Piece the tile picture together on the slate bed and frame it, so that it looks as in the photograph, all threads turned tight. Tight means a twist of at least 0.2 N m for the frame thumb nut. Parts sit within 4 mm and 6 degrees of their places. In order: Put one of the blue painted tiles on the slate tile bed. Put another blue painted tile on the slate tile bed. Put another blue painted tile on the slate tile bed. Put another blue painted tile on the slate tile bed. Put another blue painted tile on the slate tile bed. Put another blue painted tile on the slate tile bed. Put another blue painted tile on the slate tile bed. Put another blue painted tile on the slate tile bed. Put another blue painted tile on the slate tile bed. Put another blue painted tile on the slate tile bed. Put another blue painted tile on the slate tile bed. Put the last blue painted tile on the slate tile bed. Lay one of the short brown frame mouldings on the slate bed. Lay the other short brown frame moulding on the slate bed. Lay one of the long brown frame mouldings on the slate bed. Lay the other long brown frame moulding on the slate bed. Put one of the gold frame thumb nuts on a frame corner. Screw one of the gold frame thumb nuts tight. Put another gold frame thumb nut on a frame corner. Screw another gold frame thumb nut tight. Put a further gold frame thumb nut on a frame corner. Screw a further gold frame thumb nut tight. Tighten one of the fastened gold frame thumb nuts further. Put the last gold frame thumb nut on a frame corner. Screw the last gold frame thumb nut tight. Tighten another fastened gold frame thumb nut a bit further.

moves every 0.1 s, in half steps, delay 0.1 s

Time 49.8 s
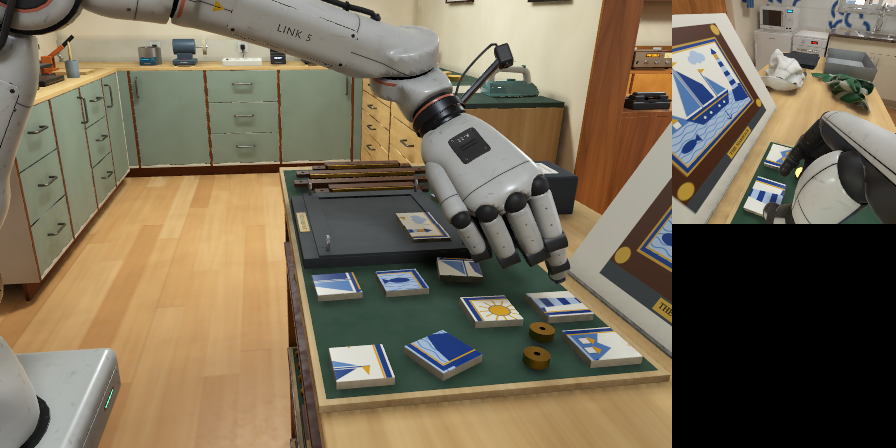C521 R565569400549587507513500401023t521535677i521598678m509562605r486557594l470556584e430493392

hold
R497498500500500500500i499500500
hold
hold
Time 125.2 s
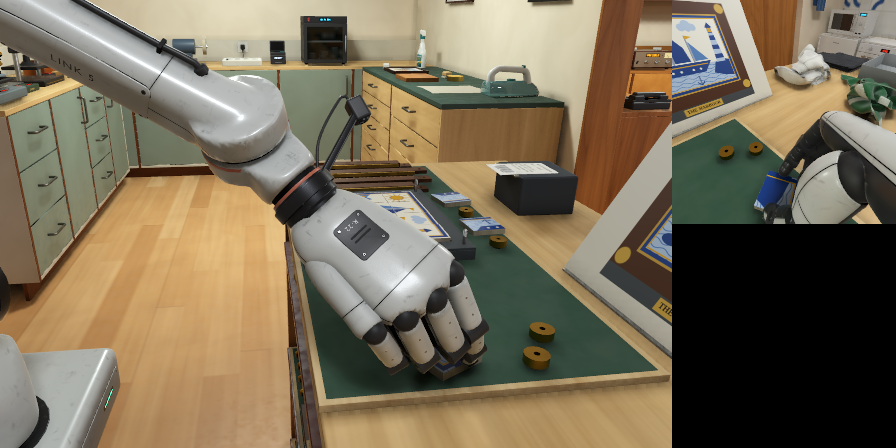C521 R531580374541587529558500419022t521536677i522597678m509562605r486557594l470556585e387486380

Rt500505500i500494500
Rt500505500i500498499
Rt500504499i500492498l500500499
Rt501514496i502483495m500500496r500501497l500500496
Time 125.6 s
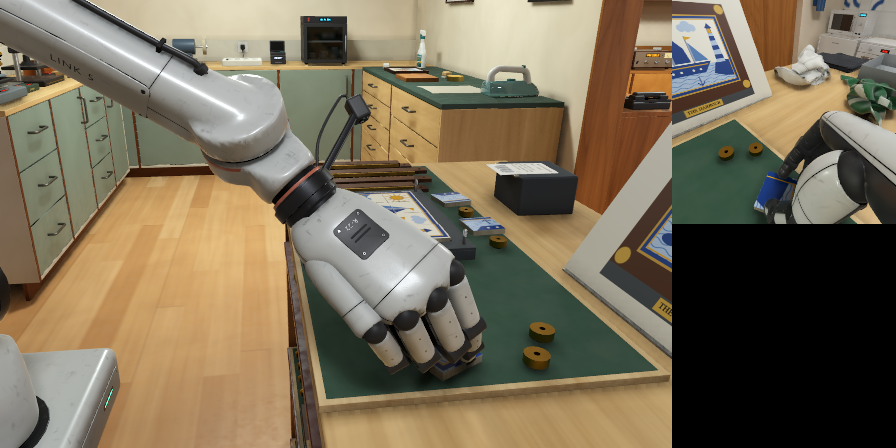C521 R531580374541587529558500419017t522540677i522595679m509562605r486557594l470556585e387486380

Rt501522493i503474492r500500496l501500496
Ri503475492m500500495r500500496l501501496
Ri503476493m500500495r500500496l501501496
R500498500t502521494r500500496
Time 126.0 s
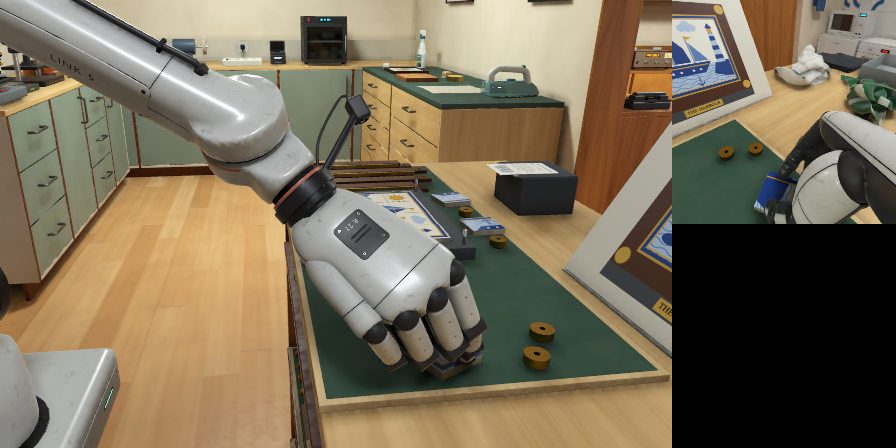C521 R531580374541586529558500419017t522540677i521594678m509562600r486557589l470556580e387486380

R500494500i504477493m500500496r500501496l501501497
R500484500t501517495i503481494m500500496r500501496l500501497
R497468500t501511497i502488497m500500496r500501496l500501497
R497454500t501508498i501490498m500500496r499501496l500501497
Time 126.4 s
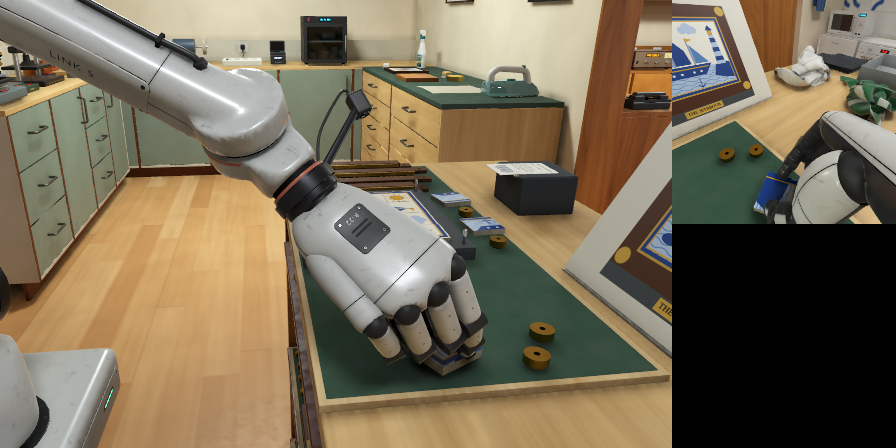C521 R531578374541587529558500419018t521539677i522593678m509563595r486558584l470558576e387486380

R500440500t501510498m500500496r499501497l500501497
R500438500t501512497i501488497m500501496r499502498
R500460500t501513497i501486496r500502498l500501499
R500486500t501515496i502485495m500501499
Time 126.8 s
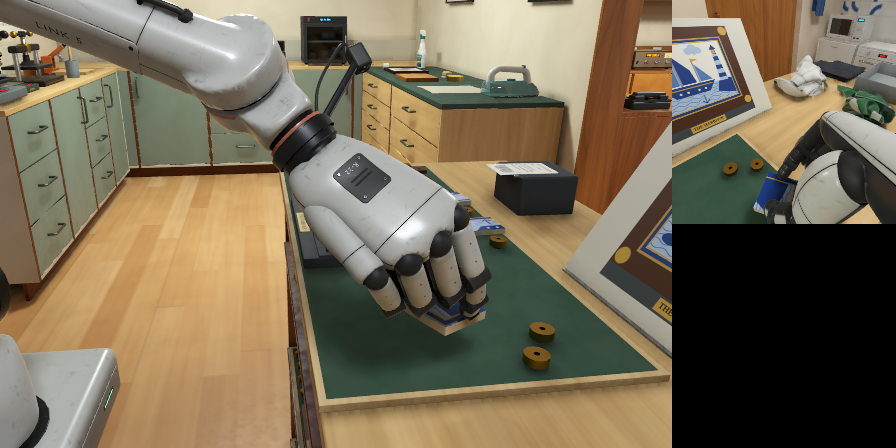C521 R531566374541586529558500418018t521538677i522593678m509563590r486559580l469559573e383486380

Rt501517496i502483495r500502499
Rt500511497i501490497
R497498503i501489497
R491494522500504500500
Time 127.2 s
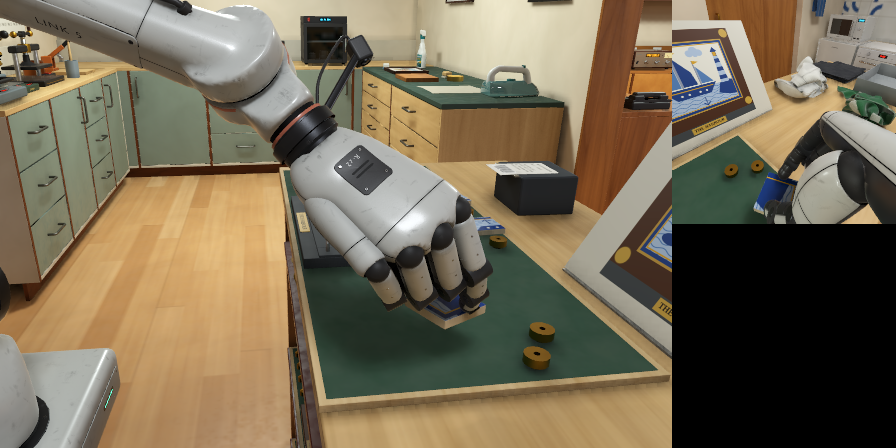C521 R531566374541587529558500419019t521538677i521593678m509564589r486561580l469560572e382486380

R483490549500510500500
R474486580501516501500t501514497i502487497
R467486604501518501500t502517496i503484496
R465488614500520500500t502520495i503481495
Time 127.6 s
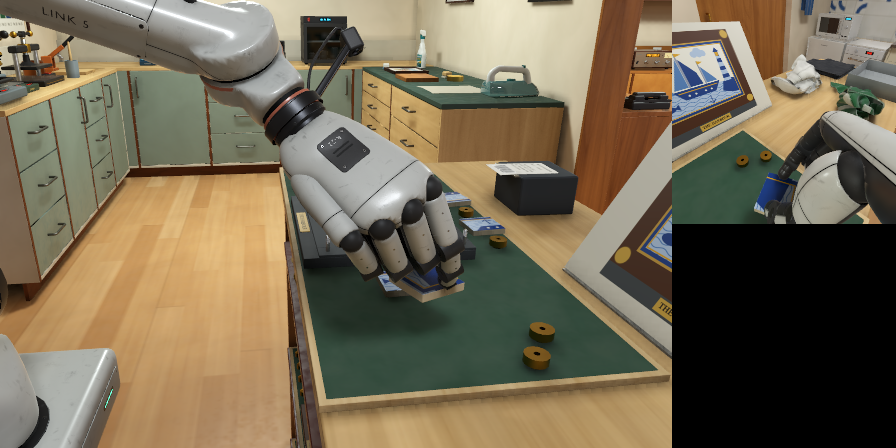C521 R527563387543587525550500414019t521538677i521593678m509564589r486561580l469560572e380487377

R463494618501522501500t502522494i503478493
R463498621503522503500t502524494i503476493
R463502618501520504500t503526493i504475492
R462506619501520504500t503525493
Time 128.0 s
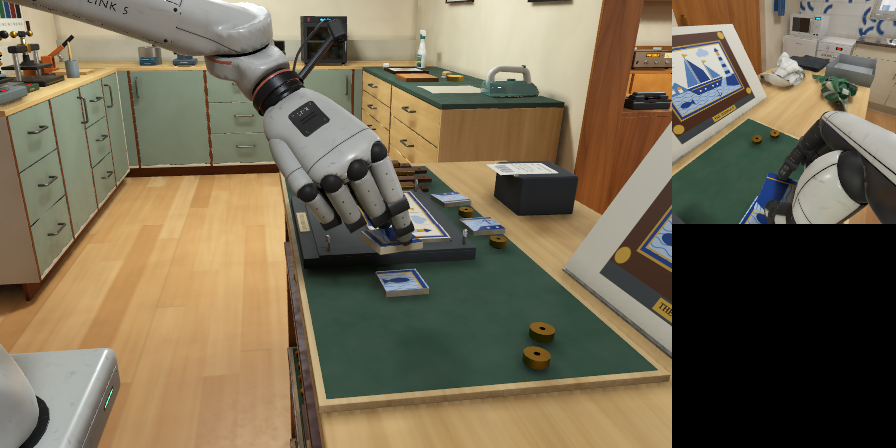C521 R520561411548586517534499406019t521538677i521593678m509564589r486561580l469560572e387486375

R463510621503520503500t502523494i503477493
R466514612503520503500t502521494i502479493
R470516598503518503500t502520495i503480494
R476514576503512503500t502519495i503481495
